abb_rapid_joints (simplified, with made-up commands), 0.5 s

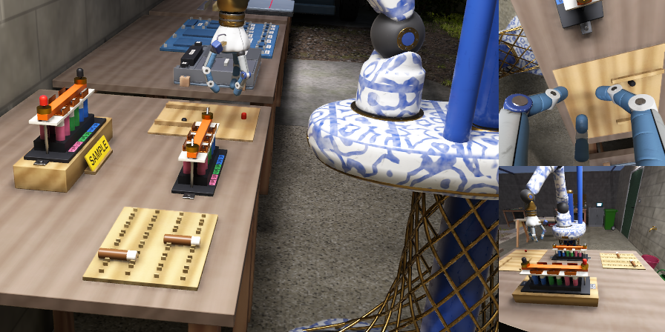R joints -17 24 -39 121 22 41 7, 424 -107 127, 0 -1 -100, 73 -69 0, 43, tips 0 -30 146, 26 14 146, -26 15 146. Torso joints 591. Base. Camera 265 1389 557, 6 -92 -39, -99 -9 5
MoveAbsJ [-17.0,24.0,-38.7,121.4,22.0,41.4,7.5], v10, fine, tool0;
g_MoveTo 43.5;
Set_thumb [0.0,-29.7,146.1];
Set_index [25.9,14.5,146.3];
Set_middle [-25.9,14.8,146.2];
Set_torso [591.5];
Set_base [0.0,0.0,0.0];

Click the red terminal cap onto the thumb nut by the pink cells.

MoveAbsJ [4.7,33.6,-33.0,118.9,29.9,35.1,-19.2], v300, fine, tool0;
Set_thumb [0.0,-29.8,146.0];
Set_index [25.9,14.6,146.3];
Set_middle [-25.9,14.7,146.2];
Set_base [0.0,0.1,0.0];
